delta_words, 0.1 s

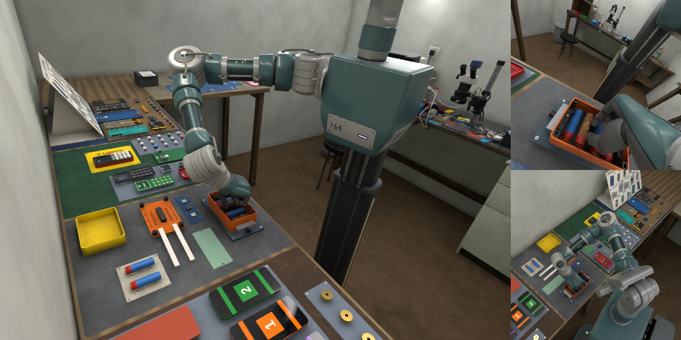R -27 549 703, -9 98 16, 86 -1 51, 5, tips 15 32 125, 15 60 126, 6 44 75, -10 40 66, -21 39 59. Base. Camera 591, 4 52 85, 100 -8 0

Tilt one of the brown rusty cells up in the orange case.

R up 9 near 1 tipnear 6 tipright 3 open 2t507498501i500500500m500500500r500500500l500500500 B500500500
